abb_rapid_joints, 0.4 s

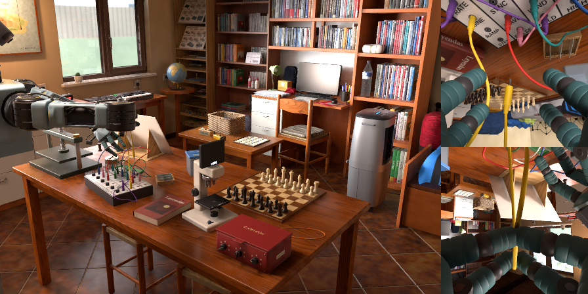R joints 88 53 -95 117 52 -30 -51, 555 -45 1114, 61 61 -50, -71 71 0, 0, tips 19 -4 109, 19 7 109, -19 7 129, -19 -7 129. L joints 85 39 -105 102 -120 36 123, 552 37 975, 46 -46 -76, 71 70 0, 48, tips 19 32 131, 19 -32 131, -19 -33 131, -19 32 131. Torso joints 777. Base. Camera -434 -1494 1538, 70 64 -30, 67 -74 0
T_ROB_R: MoveAbsJ [87.6,53.2,-94.7,116.5,52.3,-30.2,-50.8], vmax, fine, tool0;
T_ROB_R: g_MoveTo 0.0;
T_ROB_R: Set_thumb [18.6,-3.8,109.4];
T_ROB_R: Set_index [18.6,6.7,109.4];
T_ROB_R: Set_middle [-18.6,6.5,129.1];
T_ROB_R: Set_ring [-18.6,-6.7,129.2];
T_ROB_L: MoveAbsJ [84.9,39.1,-105.1,102.1,-119.9,36.3,122.8], vmax, fine, tool0;
T_ROB_L: g_MoveTo 48.4;
T_ROB_L: Set_thumb [19.0,32.3,130.9];
T_ROB_L: Set_index [18.6,-32.3,131.1];
T_ROB_L: Set_middle [-18.6,-32.6,131.2];
T_ROB_L: Set_ring [-18.6,32.5,131.1];
Set_torso [777.3];
Set_base [0.0,0.0,0.0];

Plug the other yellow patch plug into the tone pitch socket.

T_ROB_R: MoveAbsJ [87.4,53.1,-94.5,116.8,51.8,-30.5,-50.3], vmax, fine, tool0;
T_ROB_R: g_MoveTo 0.6;
T_ROB_R: Set_thumb [18.6,9.8,97.5];
T_ROB_R: Set_index [18.6,-14.3,87.6];
T_ROB_R: Set_middle [-18.6,3.1,127.8];
T_ROB_R: Set_ring [-18.6,-3.1,127.7];
T_ROB_L: MoveAbsJ [84.7,39.0,-105.1,102.2,-120.3,36.3,123.1], vmax, fine, tool0;
T_ROB_L: Set_thumb [18.9,32.9,130.9];
T_ROB_L: Set_index [18.6,-32.6,131.1];
T_ROB_L: Set_middle [-18.6,-32.2,131.2];
T_ROB_L: Set_ring [-18.6,32.1,131.1];
Set_base [0.1,-0.1,0.0];
